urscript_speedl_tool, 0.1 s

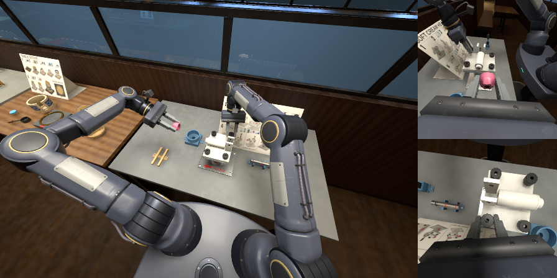R 115 551 454, -2 91 -41, -100 0 4, 27. L -150 462 430, 83 50 -24, -28 0 -96, 34. Base. Camera 743, 0 79 61, 100 0 0

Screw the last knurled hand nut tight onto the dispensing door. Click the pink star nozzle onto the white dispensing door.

speedl(in_tool([-0.025, -0.002, 0.045, 0.00, 0.00, 0.00]), a=5) # right
rq_move(219) # right
speedl(in_tool([0.000, 0.000, 0.000, 0.00, 0.00, 0.00]), a=5) # left
rq_move(201) # left
set_base([0.000, 0.000, 0.00])
